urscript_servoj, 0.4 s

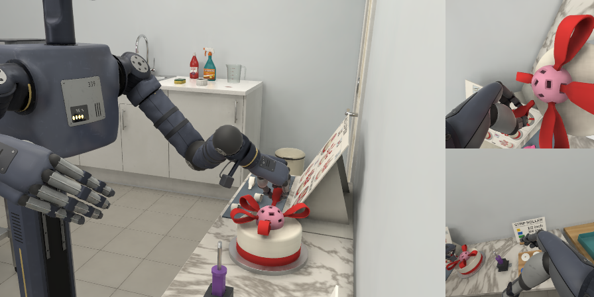R joints 50 98 -48 111 130 -39 22, 480 -343 320, 7 76 -64, 100 -9 0, 96, tips 15 -12 123, 21 106 124, 4 106 125, -13 107 122, -28 104 102. L joints 38 14 -39 98 -17 -110 23, 575 216 122, -9 56 -82, -98 -19 -3, 5, tips 15 -32 124, 15 -60 126, 6 -45 64, -10 -42 57, -22 -41 52. Torso joints 702. Base. Camera 928 -715 545, -47 84 -29, 87 49 2
servoj([0.8668, 1.7020, -0.8323, 1.9393, 2.2696, -0.6807, 0.3777]) # right
rq_move(0) # right
set_thumb([0.015, -0.012, 0.123]) # right
set_index([0.021, 0.106, 0.124]) # right
set_middle([0.004, 0.106, 0.125]) # right
set_ring([-0.013, 0.107, 0.122]) # right
set_little([-0.028, 0.104, 0.102]) # right
servoj([0.6715, 0.2523, -0.6884, 1.7141, -0.2938, -1.9197, 0.3968]) # left
rq_move(241) # left
set_thumb([0.015, -0.032, 0.124]) # left
set_index([0.015, -0.060, 0.126]) # left
set_middle([0.006, -0.045, 0.064]) # left
set_ring([-0.010, -0.042, 0.057]) # left
set_little([-0.022, -0.041, 0.052]) # left
set_torso([0.702])
set_base([0.000, 0.000, 0.0000])

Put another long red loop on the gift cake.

servoj([0.8672, 1.7019, -0.8329, 1.9391, 2.2715, -0.6806, 0.3764]) # right
servoj([0.6962, 0.2179, -0.7164, 1.6526, -0.3312, -1.9392, 0.4133]) # left
rq_move(255) # left
set_thumb([0.016, -0.040, 0.122]) # left
set_index([0.016, -0.053, 0.124]) # left
set_middle([0.006, -0.044, 0.065]) # left
set_ring([-0.011, -0.042, 0.057]) # left
set_little([-0.021, -0.041, 0.052]) # left
set_base([0.000, 0.000, 0.0002])
